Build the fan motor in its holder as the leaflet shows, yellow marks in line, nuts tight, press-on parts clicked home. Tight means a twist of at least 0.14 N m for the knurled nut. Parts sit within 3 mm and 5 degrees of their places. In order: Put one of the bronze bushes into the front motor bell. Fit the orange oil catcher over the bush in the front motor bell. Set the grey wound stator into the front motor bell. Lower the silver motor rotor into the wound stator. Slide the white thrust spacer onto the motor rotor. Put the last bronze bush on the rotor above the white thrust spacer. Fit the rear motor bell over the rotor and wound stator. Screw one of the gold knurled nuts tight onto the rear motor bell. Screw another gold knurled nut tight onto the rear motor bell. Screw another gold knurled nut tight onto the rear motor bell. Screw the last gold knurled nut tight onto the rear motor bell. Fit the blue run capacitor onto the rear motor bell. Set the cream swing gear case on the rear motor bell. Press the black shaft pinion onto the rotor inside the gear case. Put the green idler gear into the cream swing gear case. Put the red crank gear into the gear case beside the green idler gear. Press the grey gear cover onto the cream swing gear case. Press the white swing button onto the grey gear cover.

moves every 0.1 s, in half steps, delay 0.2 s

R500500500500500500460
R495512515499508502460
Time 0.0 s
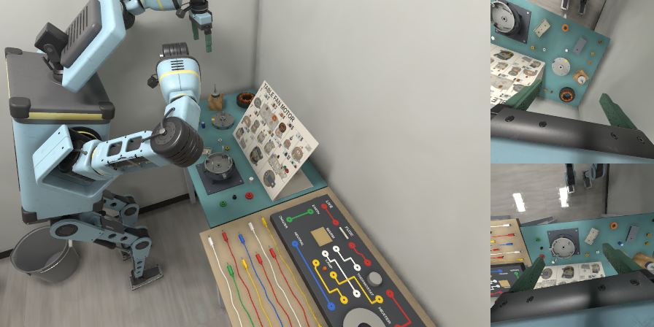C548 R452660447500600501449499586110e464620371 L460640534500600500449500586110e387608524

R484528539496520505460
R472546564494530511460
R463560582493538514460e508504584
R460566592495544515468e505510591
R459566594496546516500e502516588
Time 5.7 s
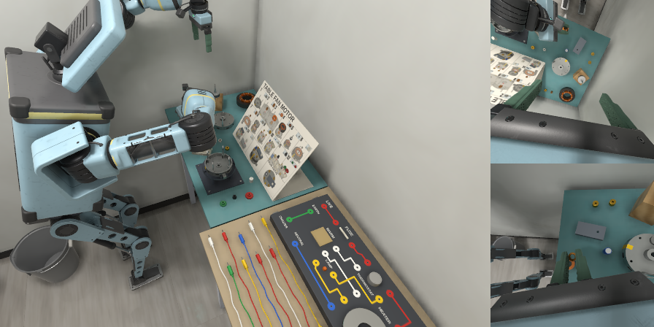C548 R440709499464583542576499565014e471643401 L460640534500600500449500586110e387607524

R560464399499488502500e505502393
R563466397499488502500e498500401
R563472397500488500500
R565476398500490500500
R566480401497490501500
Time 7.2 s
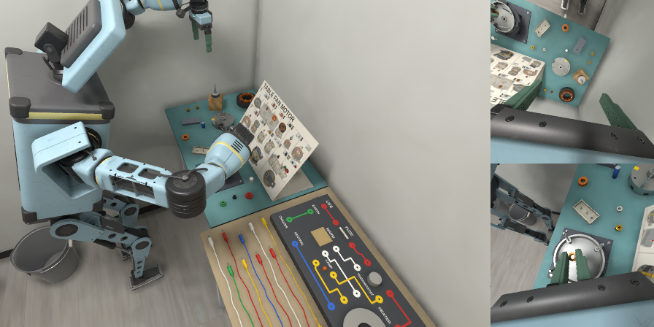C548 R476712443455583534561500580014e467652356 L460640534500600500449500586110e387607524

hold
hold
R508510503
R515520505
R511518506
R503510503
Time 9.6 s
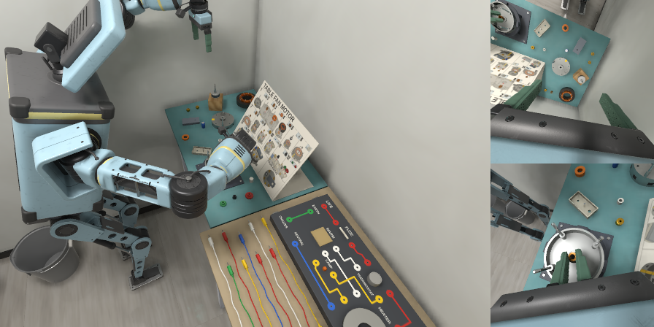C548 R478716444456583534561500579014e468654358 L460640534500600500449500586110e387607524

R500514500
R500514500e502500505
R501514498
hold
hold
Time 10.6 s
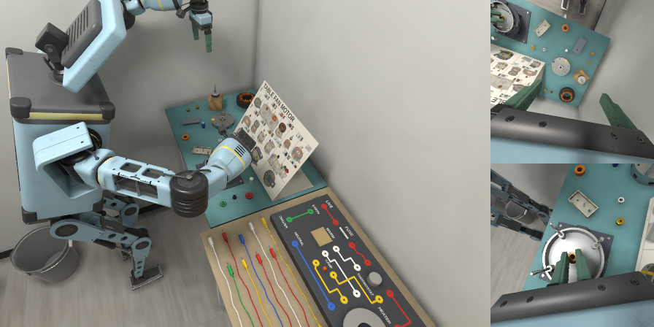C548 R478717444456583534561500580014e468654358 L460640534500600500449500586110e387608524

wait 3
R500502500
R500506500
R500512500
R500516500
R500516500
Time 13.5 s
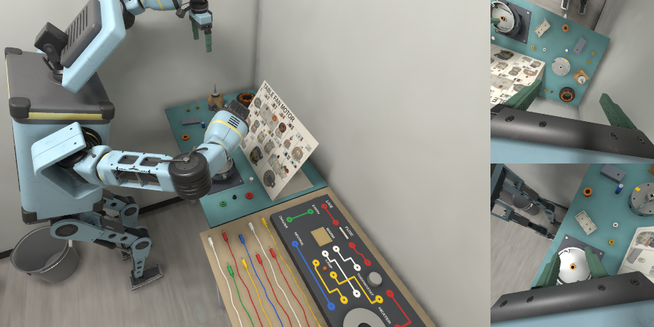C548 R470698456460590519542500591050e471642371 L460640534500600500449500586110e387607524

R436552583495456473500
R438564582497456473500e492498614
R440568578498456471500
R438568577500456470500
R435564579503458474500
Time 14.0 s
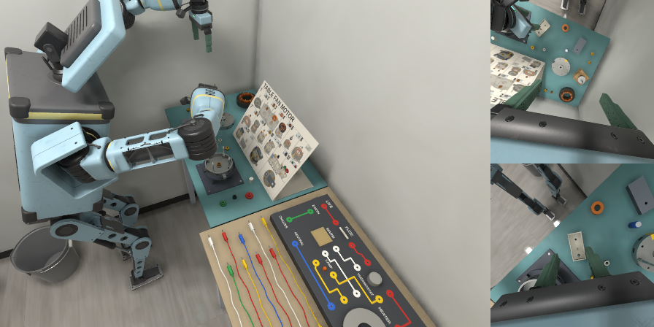C548 R452713478482598500501500600050e470641403 L460640534500600500449500586110e387607524

R435558579505460474500
R444544567504474482500
R456530550
R478516526
R493506506e495498509
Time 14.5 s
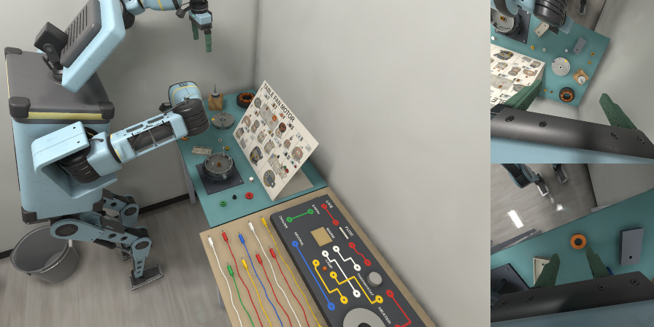C548 R436727497500600500473500596050e461647428 L460640535500600500449500586110e387607524

hold
R500498500
R500502500500498500500
R500514500
R499526497
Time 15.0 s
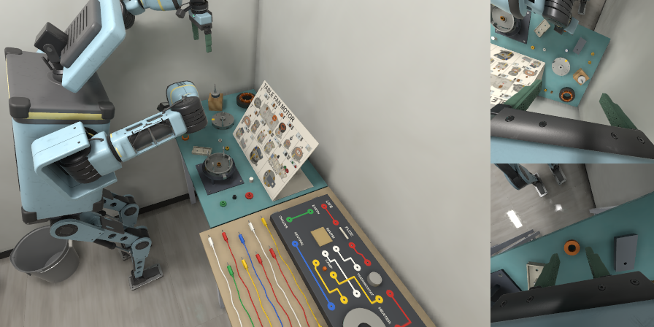C548 R435728498500600500473500596050e460646429 L460640534500600500449500586110e387607524

R497530497
R498528499
R500522500
R500516500500500500460
R500510500500500500460
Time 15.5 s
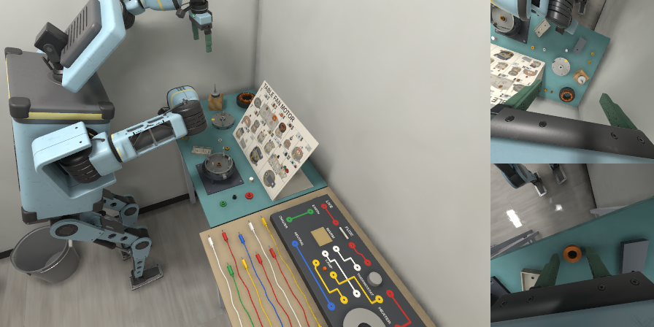C548 R434735498500600500473500596050e460651430 L460640534500600500449500586110e387607524

R500504500500500500460
R500500500500500500466
hold
hold
R504470495500502500500
R512442485500506500500
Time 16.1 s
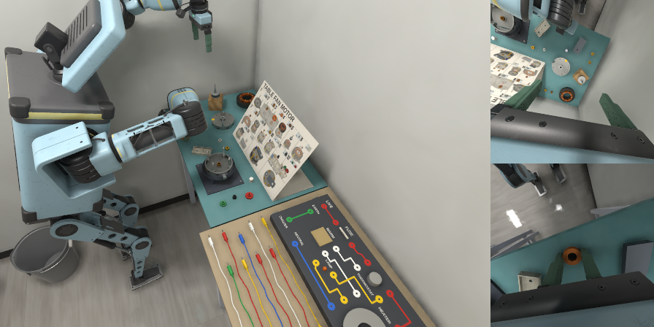C548 R434736498500600500473500596033e460651430 L460640534500600500449500586110e387607524

R529432462500510500500
R547434436500514500500
R560434422500518500500e530448411
R566434418497518501500
R568432418497518501500
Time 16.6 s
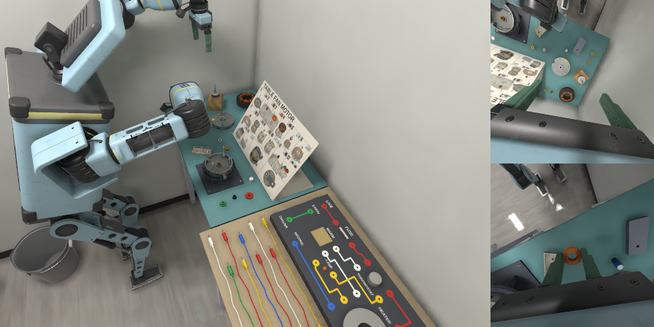C548 R444719485500600501484499599033e466639414 L460640534500600500449500586110e387607524

R569434421500518500500
R573436422500518500500
R576440419498518499500e500474406 Le500502500
R578454414498518499500e496484407
R575474410498516499500e494498411
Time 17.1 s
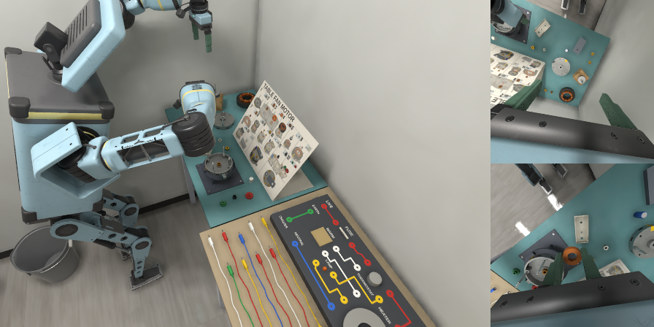C548 R464700463500600501501499600033e469631386 L460640534500600500449500586110e387607524

R566494420500514500500e494508423
R553512436500512500500
R532542459
R515560482
R504568495
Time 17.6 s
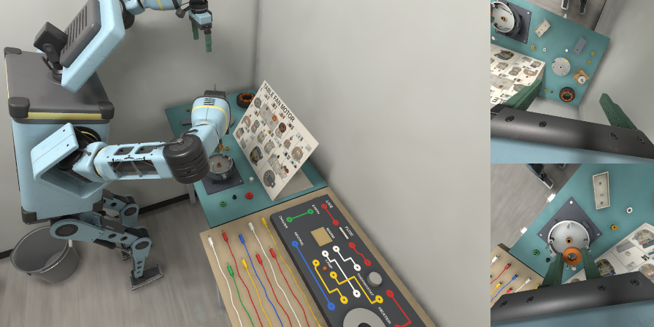C548 R480701444500600500513500599033e468634368 L460640534500600500449500586110e387607524

R501564498
R500538500
hold
hold
hold
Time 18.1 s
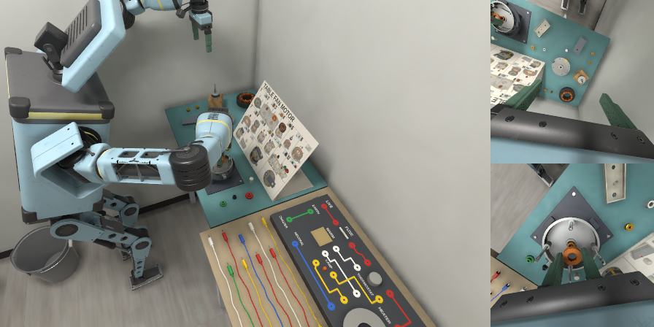C548 R481714443500600500512500599033e470640369 L460640534500600500449500586110e387607524

R491512501e501498504
R482524502e502502507
R487522502
R496516501
R500512500
R501510498
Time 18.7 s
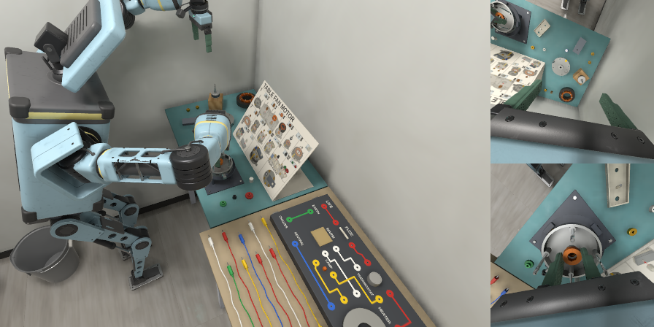C548 R479717444500600500512500599033e470641370 L460640534500600500449500586110e387607524

R500506500
R500502500
hold
hold
R500506500
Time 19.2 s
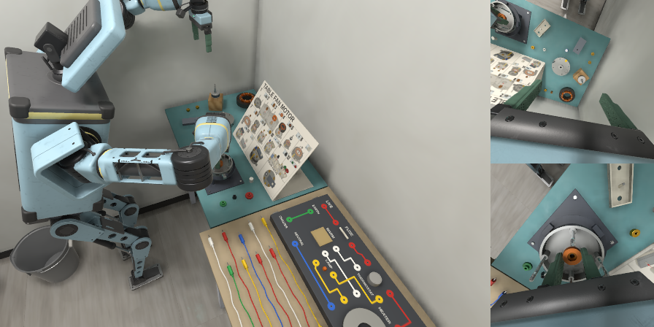C548 R479719443500600500512500599033e470641370 L460640534500600500449500586110e387607524

R500510500
hold
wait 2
R500502500
R500500500499500502510
R500500500500500500509
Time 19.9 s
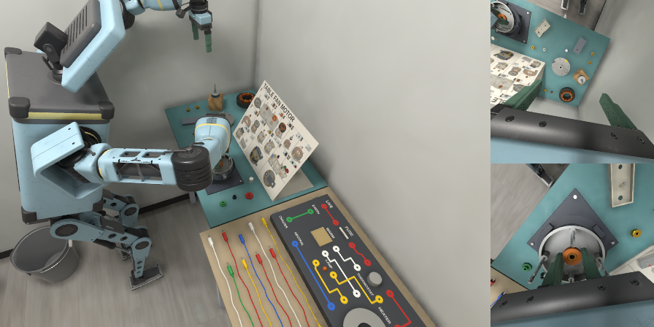C548 R479720443500600500513500599033e470642370 L460640534500600500449500586110e387607524

hold
hold
R500494500
R500470500
R500442500
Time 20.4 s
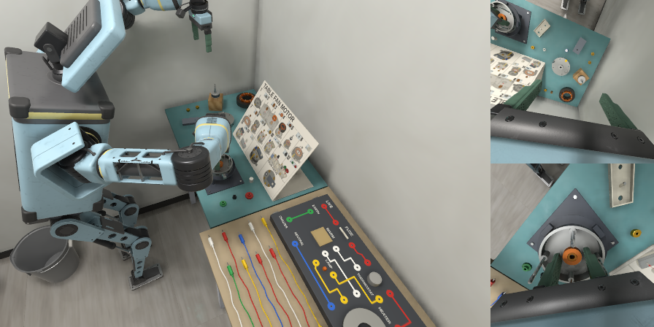C548 R479720444500600500513500599042e470642370 L460640534500600500449500586110e387607524

R499424502
R500420500499502502500e491462495
R504430495499508502500
R513446488500514500500
R529472468498518499500
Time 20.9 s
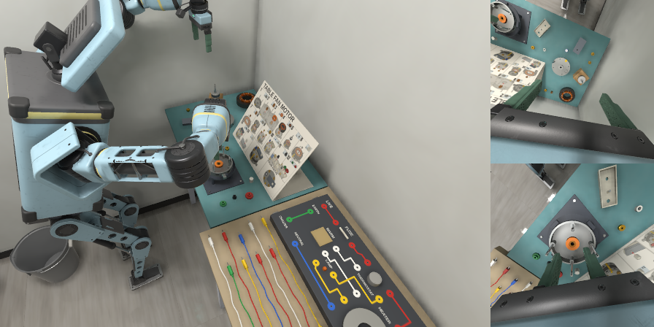C548 R479701443500600500515500599042e468633367 L460640534500600500449500586110e387607524

R545492448498522499500
R558504428500528500500
R566506418500532500500e484514445
R558506430500528500500e487508461
R541504453500520500500
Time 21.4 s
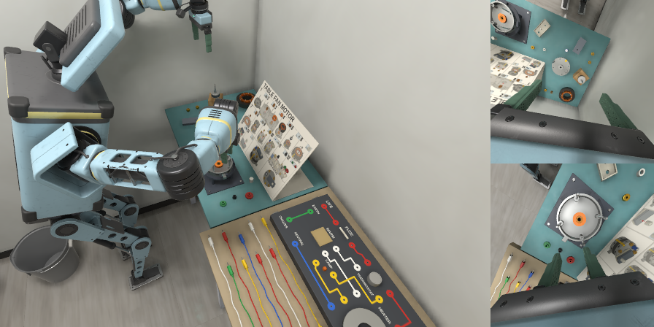C548 R492698428500600500538500593042e465635355 L460640534500600500449500586110e387607524

R522500476500512500500
hold
hold
hold
hold
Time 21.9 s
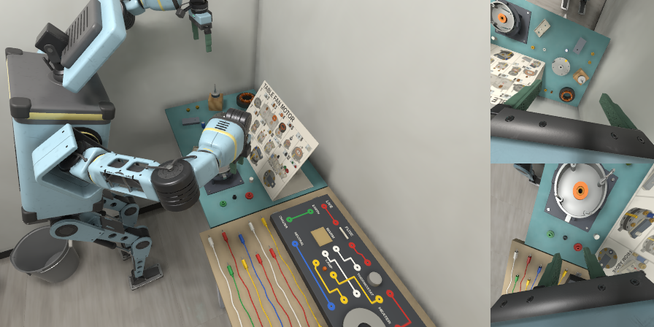C548 R498698421499600500547500588042e463636352 L460640534500600500449500586110e387608524

hold
B501499500
B503495500
B506490500
B509484500
R503502497500500500500 B511479499
B513475499
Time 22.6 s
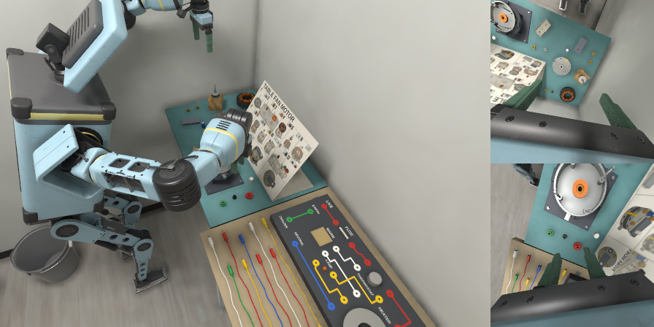C548 R500698420500600500547500588042e468636350 L463640533500600500449500586110e391608522

B516471500
B518469500
B519466499
B519465499
B520464499
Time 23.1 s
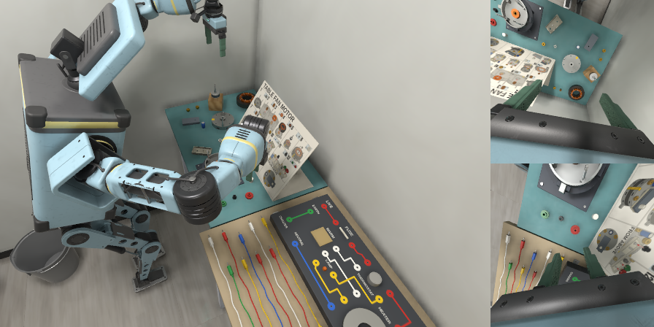C548 R516698410500600500547500588042e483636340 L478640524500600500449500586110e407608512

B520465500
B519466500
B518468499
B517470499
B515474500
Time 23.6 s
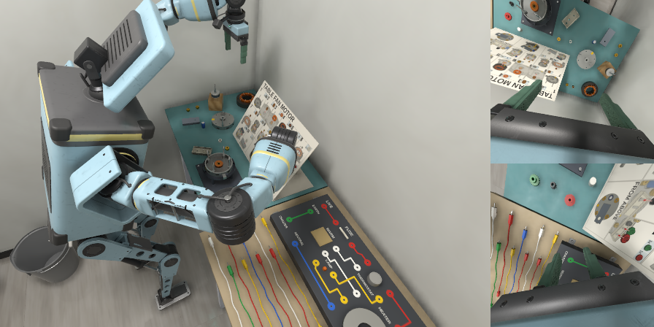C548 R535698399500600500547500588042e502636328 L498640512500600500449500586110e427608501

B512478500
B509482499
B507487499
B504493500
hold
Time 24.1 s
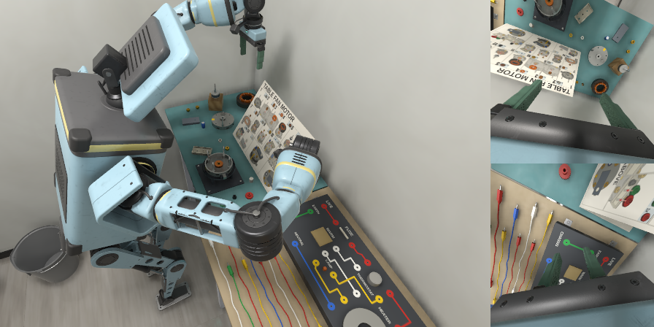C548 R547698391500600500548500588042e513636321 L511640504500600500449500586110e438608494

hold
hold
hold
hold
hold
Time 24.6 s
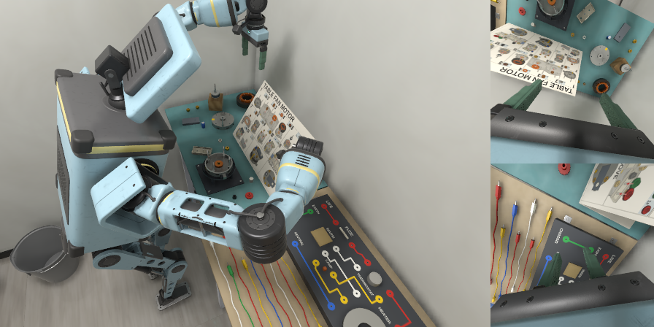C548 R548698390500600500548500588042e513636321 L511640504500600500449500586110e438608494

hold
L497524520499526502486e497516527
L496552541497552503500e496532552
L496572560496570505500
L495580568500582506500
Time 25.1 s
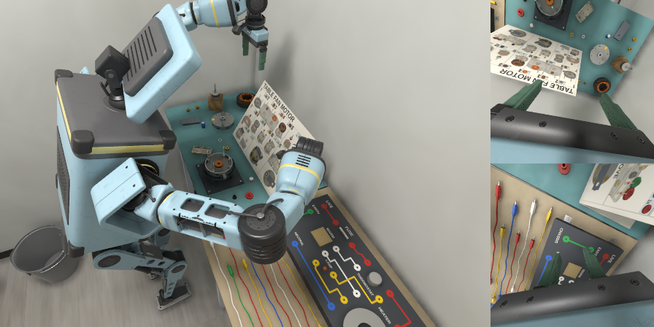C548 R548698390500600500548500588042e514636321 L511644506499600500461500592100e438611499

L495584568501588504500
L495584568501588504500
L494586570504588506500e501540532
L495586573504588506500e499540527
L496582571505586504500e493540531
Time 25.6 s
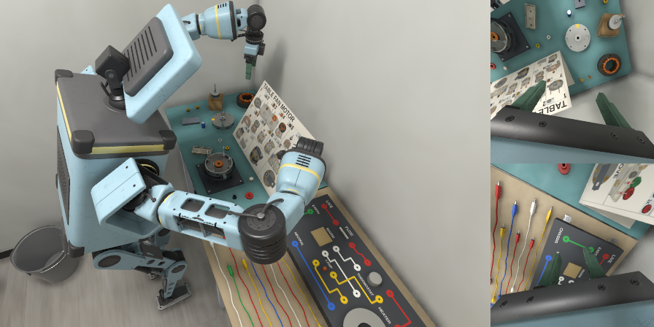C548 R548698390500600500548500588042e514636321 L510667525494600502538500592096e438623511

L496584571505588504500e491540531
L496582571508588503500
L498586571508586503500
L500582570506588500500
L500584570507588498500
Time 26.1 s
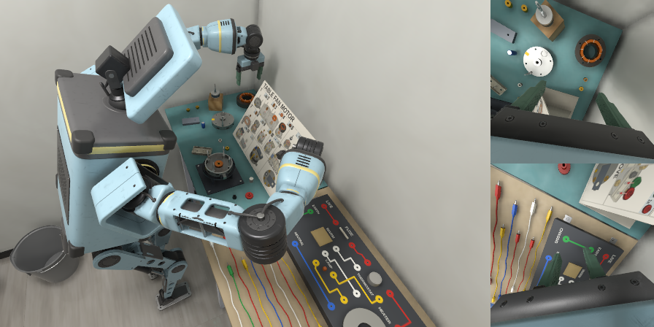C548 R548698390500600500548500588042e514636321 L508690545495599512594500534096e436635520

L498582570508586496500e480544531
L500580566508584496500e487546523
L501568556507572498500e489544513
L500554540505554498500e495540509
L500528523503530497500
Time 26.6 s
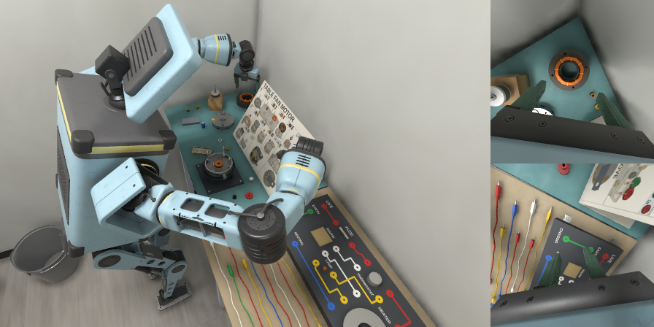C548 R548698390500600500548500588042e514636321 L508713563509598517589500455096e432649526

L501506509501510498500
hold
hold
hold
hold
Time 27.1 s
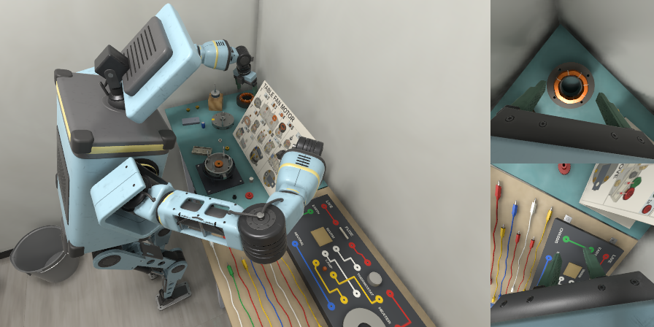C548 R548698390500600500548500588042e514636321 L508718568513598516579500438096e432652527

L500504500500490500500
L499510502500478500500
L499516502500470500500
L499518502500468500500
L499526502500476500500
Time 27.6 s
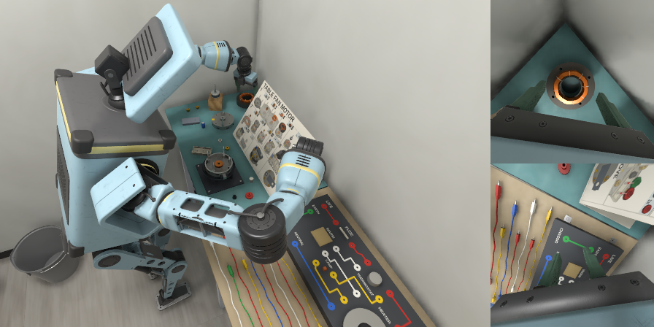C548 R548698390500600500548500588042e514636321 L508720568511598518587500450096e434654525

L499534502500488500500
L500530500500496500500
L500518500500498500460
L500508500500500500460
L501502498500500500460
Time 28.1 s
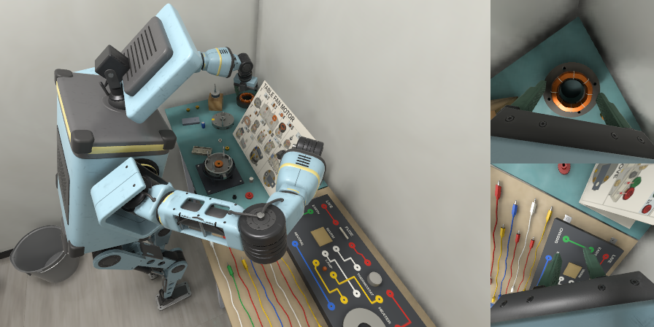C548 R548698390500600500548500588042e514636321 L508727568508598519592500461095e436659523

L500500500500500500460
L500500500500500500490
L500500500500500500490
L500500500500500500490
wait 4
L499466496502510501500
L498430487501520503500e472440524
L496400471501530498500e456416535
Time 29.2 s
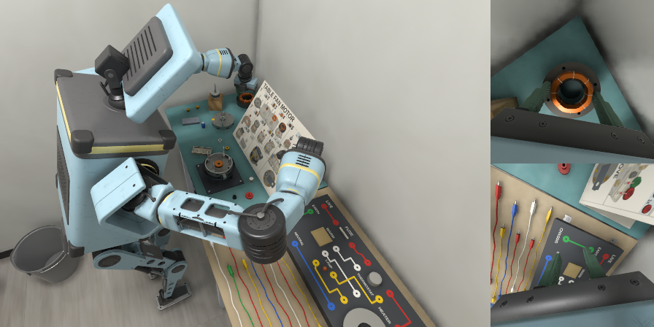C548 R548699390500600500548500588042e514636321 L508727568508598519591501458080e435658524

L487390448501540498500
L483392434501546498500
L480402420500550500500
L476410406500554500500e442436520
L472412399501556498500e448442513
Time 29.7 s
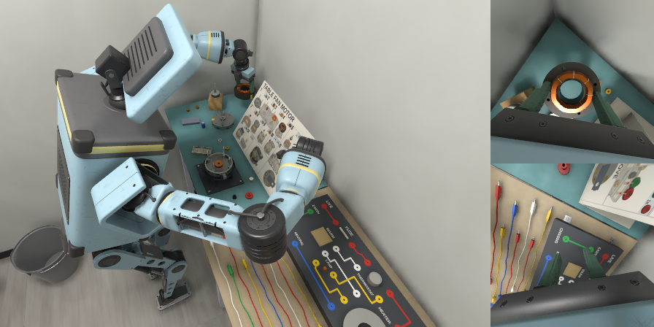C548 R548698390500600500548500588042e514636321 L504702553514598514569501428080e421638533

L469422391501556498500e452454510
L468436387501554498500e466464505
L466456382500554500500e476474502
L467466378500556500500e481478500
L464478375499556497500e491482497
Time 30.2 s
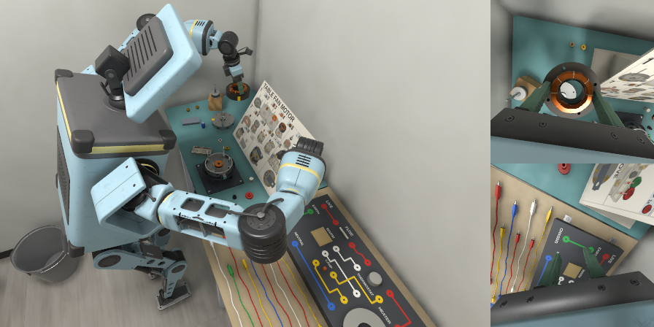C548 R548698390500600500548500588042e514636321 L496686524519598505523501403080e410627535

L462488374499556497500e498486495
L462494374500556500500e509492493
L464496375500556500500e519492488
L464502375498554499500e528492482
L462504374498556499500e536492477
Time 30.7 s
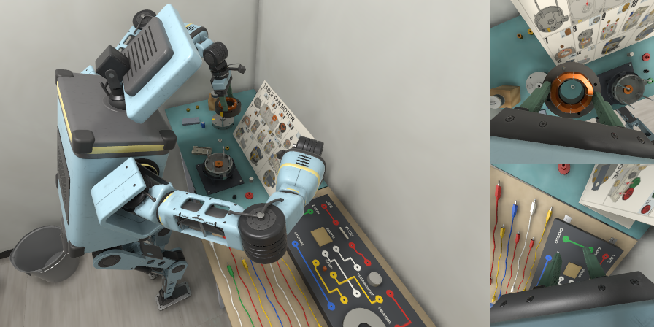C548 R548698390500600500548500588042e513636321 L486686490519598495471500404080e410624534

L462508376500556500500e544496473
L462510376501554498500e551494465
L465516390498548499500e551500465
L475514415498540499500e543502469
L483512447498526499500e531508477
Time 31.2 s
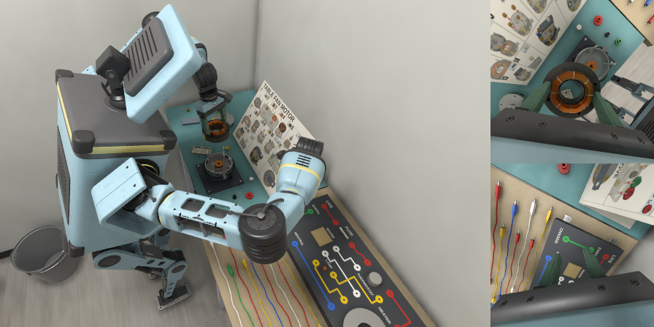C548 R548698390500600500548500588042e513636321 L476691457514598486428500430080e423623526

L493502478498510499500e512504491
Le501498496
L500492500500500500500
L500490500
L507492492
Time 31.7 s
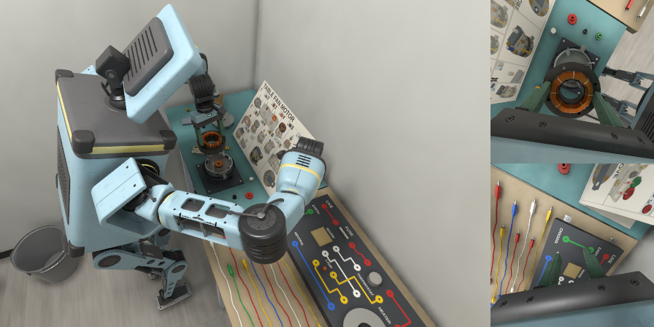C548 R548698390500600500548500588042e514636321 L473693450512598484420500440080e427624523

L520494475
L526494463499500497500
L528494463e532498465
L520498473e522496474
L508508488e513504488
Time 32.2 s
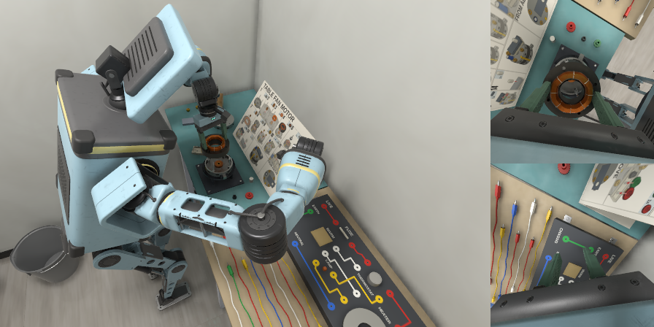C548 R548698390500600500548500588042e514636321 L479694444513598483420500440080e433624518

L500514500e506506496
L497510503e503506499
L497502501e501500498
L500502500e501500498
L500498500
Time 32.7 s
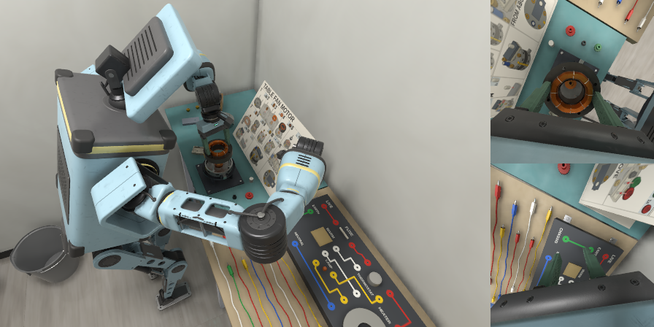C548 R548698390500600500548500588042e514636321 L480698442513598483420500440080e435626516

L497498501
hold
hold
hold
L500506500
L500520500
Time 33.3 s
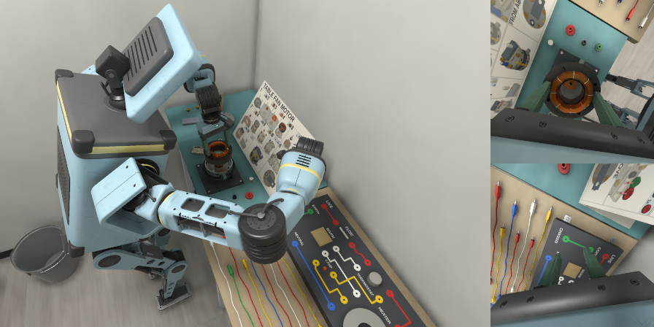C548 R548698390500600500548500588042e514636321 L480699442513598483420500440080e435626516

L500528500
L500526500
L500524500
L500522500e506506494
L500516500
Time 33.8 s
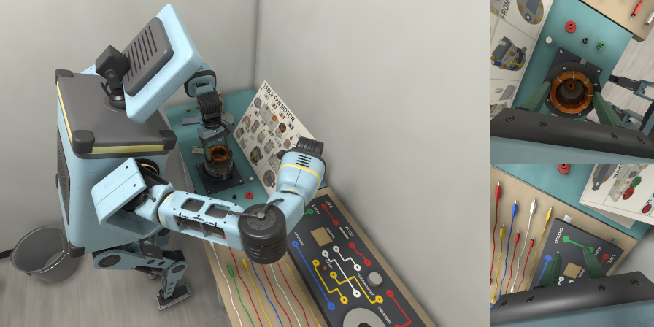C548 R548698390500600500548500588042e514636321 L480707442513598483420500440080e438631516

L500506500
L499498502
hold
hold
L500492500
